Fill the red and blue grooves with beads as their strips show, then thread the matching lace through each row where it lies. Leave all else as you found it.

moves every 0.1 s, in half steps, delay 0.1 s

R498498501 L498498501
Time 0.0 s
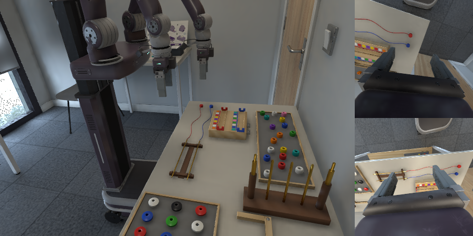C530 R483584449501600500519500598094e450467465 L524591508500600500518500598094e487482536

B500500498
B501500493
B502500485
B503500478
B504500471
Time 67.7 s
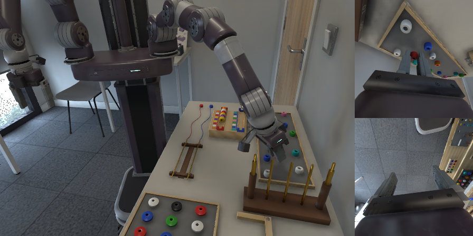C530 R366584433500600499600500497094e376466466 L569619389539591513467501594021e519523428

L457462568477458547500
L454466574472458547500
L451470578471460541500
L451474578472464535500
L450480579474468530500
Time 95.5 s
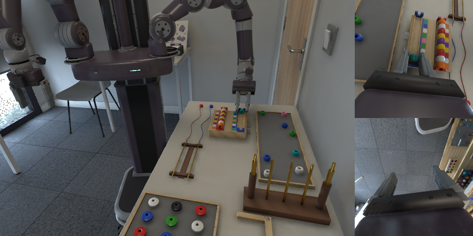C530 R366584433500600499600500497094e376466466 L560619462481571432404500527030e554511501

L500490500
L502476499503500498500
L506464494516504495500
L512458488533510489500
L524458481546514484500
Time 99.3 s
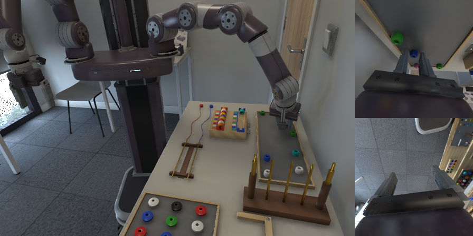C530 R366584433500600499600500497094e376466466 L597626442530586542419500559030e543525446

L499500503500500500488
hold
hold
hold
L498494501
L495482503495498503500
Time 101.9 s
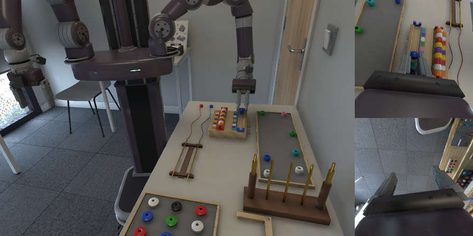C530 R366584433500600499600500497094e376466466 L558616457481570432404500527021e552508497

L499508503
L501502509
L502500515
L503498517
L503500517
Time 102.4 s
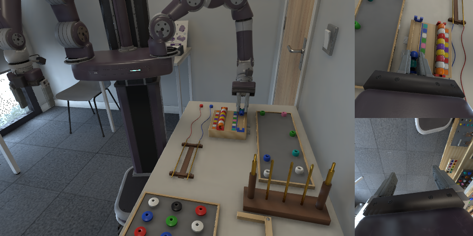C530 R366584433500600499600500497094e376466466 L559618459481570432404500527021e553511498

L500500512
L499500505
hold
hold
hold
L499498503500500500510
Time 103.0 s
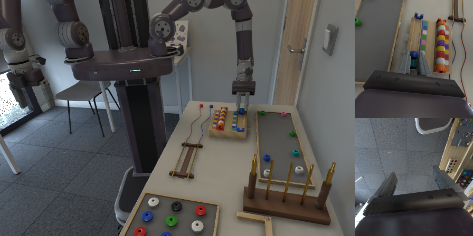C530 R366584433500600499600500497094e376466466 L559619461481570431404500527021e553511500

L499498503500500500509
hold
hold
L496490498502500499500
L497478495
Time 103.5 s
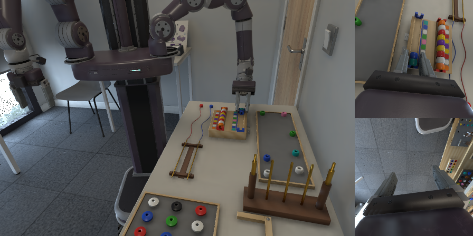C530 R366584433500600499600500497094e376466466 L559619461481570432404500527030e553511500

L501468486510510497500
L505462474523524491500
L509462453534534487500
L512464430540540481500
L516468414540542478500
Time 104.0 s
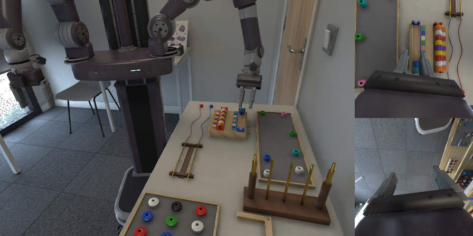C530 R366584433500600499600500497094e376466466 L561610453476584451411500545030e550500488

L520474402537540476500
L521484399531538474500
L521490399530538473500
L524496397528538469500
L524500397524538467500
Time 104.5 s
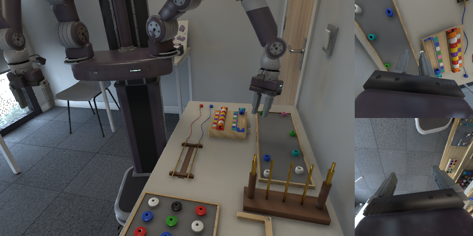C530 R366584433500600499600500497094e377466466 L567605426487599489434500575030e539494459

L523506395522540463500
L523510395520540460500
L524514400518540456500
L523516409515542456500
L522520419512542458500
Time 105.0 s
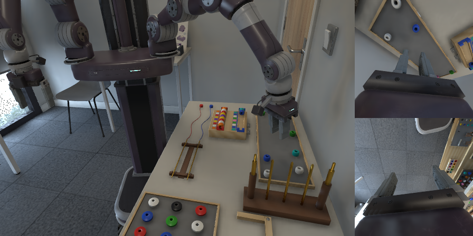C530 R366584433500600499600500497094e376466466 L574608397523597508466500594030e529506436

L521524429509536460500
L518528440505526469500
L515530456502518480500
L513528476500510488500
L509522492
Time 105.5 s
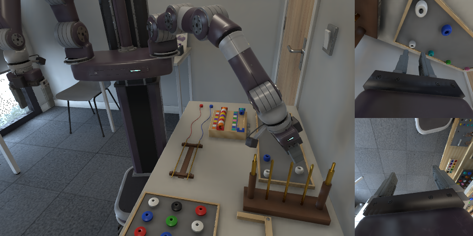C530 R366584433500600499600500497094e377466466 L578615379550586504492500600030e521524426

L505514501
hold
L500500504
hold
hold
L499498503
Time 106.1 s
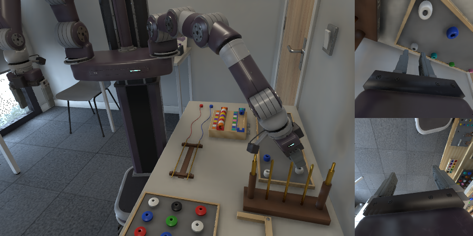C530 R366584433500600499600500497094e376466466 L579618378551586504492500600030e521529425

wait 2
L504514502
L508530502
L511536503
L511530503
L507522503
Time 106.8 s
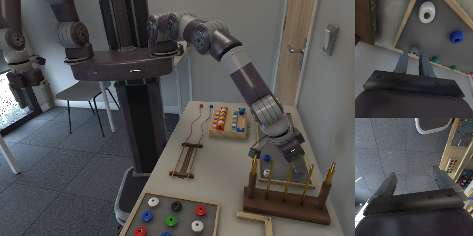C530 R366584433500600499600500497094e376466466 L581623378551586504492500600030e522535426

L502512503
L499506503
L498500501500500500488
L498498501
hold
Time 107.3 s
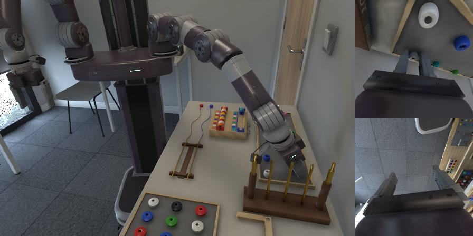C530 R366584433500600499600500497094e376466466 L582627378551586504492500600021e522541426

hold
L499496503
L498488504
L496478509498498501500
L490466527499490510500
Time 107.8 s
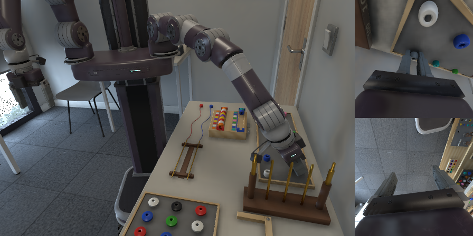C530 R366584433500600499600500497094e376466466 L582626379551586504492500600021e522539426

L485458544497480523500
L479460559493468535500
L478466572489458544500
L473468584485454549500
L469470593482454548500
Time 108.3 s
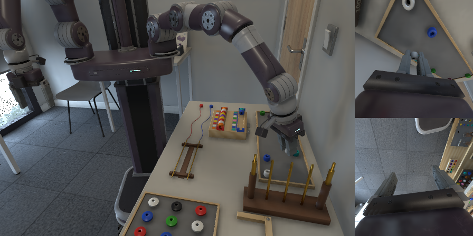C530 R366584433500600499600500497094e376466466 L578617393524597507466501594021e528522431

L465472605479456543500
L461474614475458540500
L459476618473458540500
L461480617470458536500
Re501500502 L463486613467458534500e543462603
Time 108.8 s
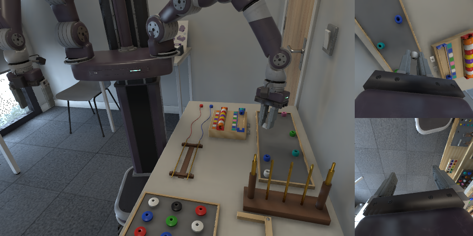C530 R366584433500600499600500497094e376466466 L568611422487598486432501573021e539502452

L463490613466458532500
L464496608460456531500
L465502598455454527500
L474504576458456520500
L482510555466464513500
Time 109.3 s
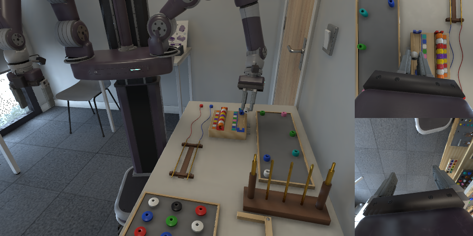C530 R366584433500600499600500497094e376466466 L559610450477579444408500539021e549498482

L489520532479480508500
L495528515
L498528504
L498526501
L497518502
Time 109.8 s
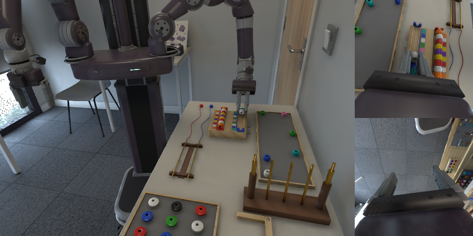C530 R366584433500600499600500497094e376466466 L558616456481570431404500527021e553508496

L499508503
L500502504
L500500507
hold
L499498505
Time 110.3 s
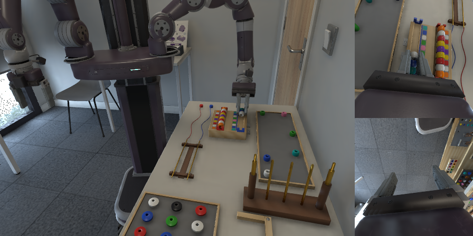C530 R366584433500600499600500497094e377466466 L558619457481570432404500527021e554511496

L499498505
hold
hold
L498498501500500500500
hold
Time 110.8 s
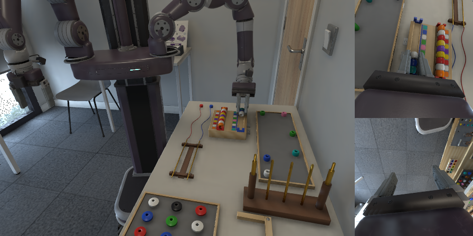C530 R366584433500600499600500497094e377466466 L558619457481570432404500527021e554511497

hold
hold
L498498501500500500509
hold
hold
hold
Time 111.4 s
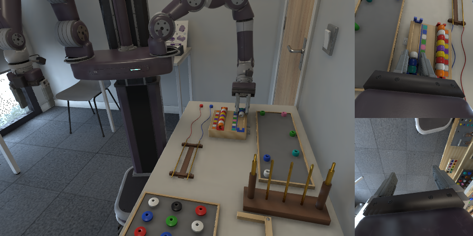C530 R366584433500600499600500497094e377466466 L558619457480570432404500527030e554511497

hold
L499488498502500499500
L502474499503502498500
L504466495515512493500
L510462489529524490500
L518462480542534484500
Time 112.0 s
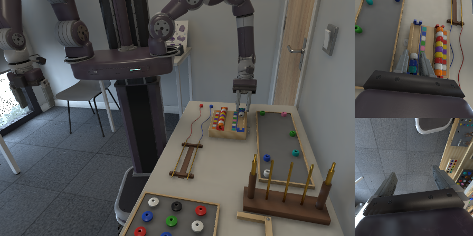C530 R366583433500600499600500497094e377466466 L559614457480574436405501531030e552505494

L530464473548542478500
L541470464546544472500
L548478460543542470500
L551484457539540467500
L553492456537540464500
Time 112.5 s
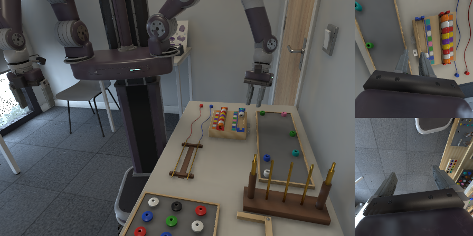C530 R366584433500600499600500497094e377466466 L568606449483596479422500563030e545491473

L553500456533538462500
L551504457528536462500
L551510457526536461500
L549516461523534461500
L550522463519534461500
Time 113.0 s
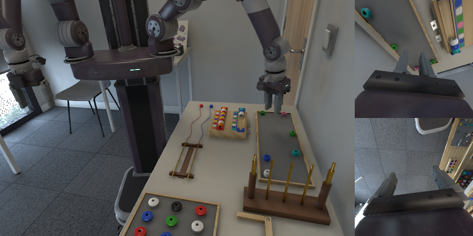C530 R366584433500600499600500497094e377466466 L583607436515599509449500586030e539495455

L547526465515532463500
L538530475511526468500
L529530483507520473500
L518526491504512484500
L509522499
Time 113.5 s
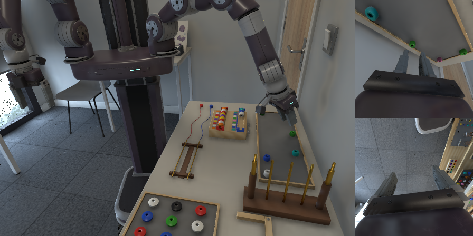C530 R366584433500600499600500497094e377466466 L594614426547587513473500596030e537507446

L505516504
L503508505
hold
hold
hold
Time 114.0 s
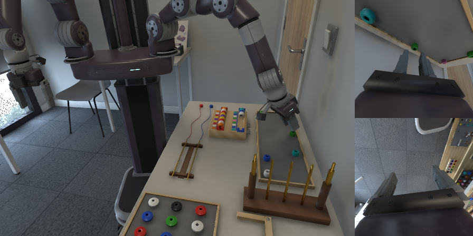C530 R366584433500600499600500497094e377466466 L596618426549586513475500597030e537512445

L501514506
L507530508
L509536507
L508532505
L505524504
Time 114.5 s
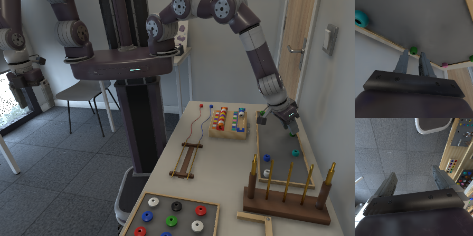C530 R366584433500600499600500497094e376466466 L598623427549586513475500597030e539517445

L504512502
L501504502
L498500501499500498488
hold
hold
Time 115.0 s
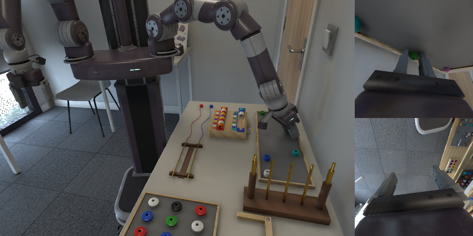C530 R366584433500600499600500497094e377466466 L599627427550586512475500597023e540521445

hold
L498498504
L496486505499498503500
L491472508500494507500
L484462512497488514500
L471460517493482523500
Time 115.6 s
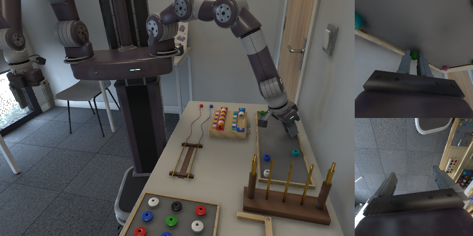C530 R366584433500600499600500497094e377466466 L598625428548587513473500596021e540518445

L461460524490476529500
L452464529486472534500
L449468531482468536500
L444472531480466540500
L441476533475464540500
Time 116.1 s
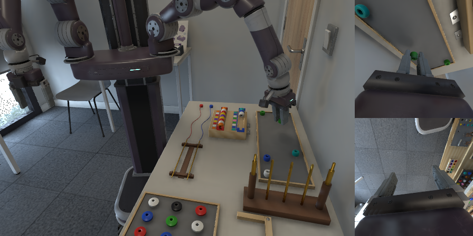C530 R366584433500600499600500497094e377466466 L588616434521597510452501588021e542504452

L439478534470462539500
L437480535467462538500
L437482535466462537500
L437486535462462534500
L441490533458462532500
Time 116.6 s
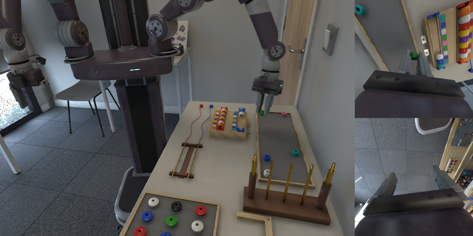C530 R366584433500600499600500497094e377466466 L572611443486598484425500566021e546496467

L444496531454458528500
L451500527453458526500
L461504521456462520500
L473510516463470513500
L483520510479482508500
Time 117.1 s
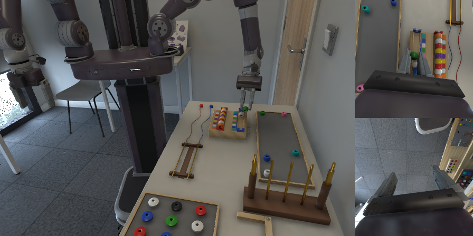C530 R366584433500600499600500497094e376466466 L559610450478578441406500534021e551500487

L491526505492494502500
L495528503
L499524503
L499516503
L499508503
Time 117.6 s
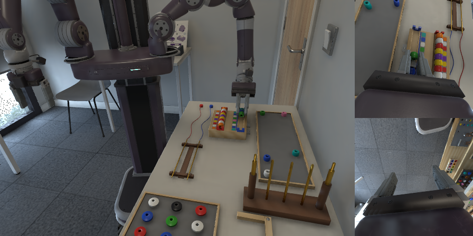C530 R366584433500600499600500497094e377466466 L557617452481570432404500527021e554509492

L498504504
L499500505
L499498505
L499498505
hold
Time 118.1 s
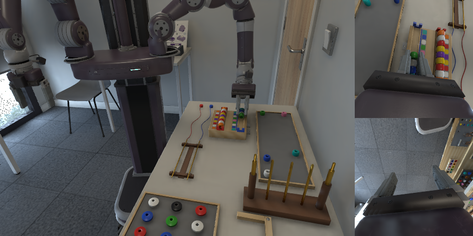C530 R366584433500600499600500497094e377466466 L557619453481571432404500527021e554510493

hold
hold
L499498503500500500510
L499498503500500500509
hold
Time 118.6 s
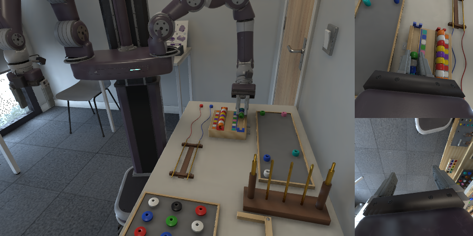C530 R366584433500600499600500497094e377466466 L557619453481570432404500527023e554511493

hold
L498490501502500499500
L501476502504500500500
L508464502516502495500
L521458504536506490500
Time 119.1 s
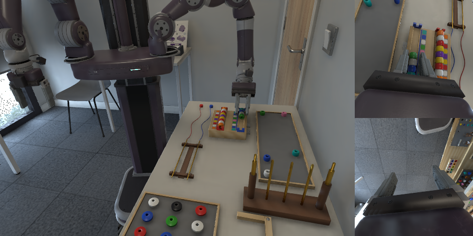C530 R366584433500600499600500497094e377466466 L557616453481571433404500527030e553508493

L534458505547508486500
L549462508549508485500
L562470510545506485500
L569480510541506487500
L573490512540506485500
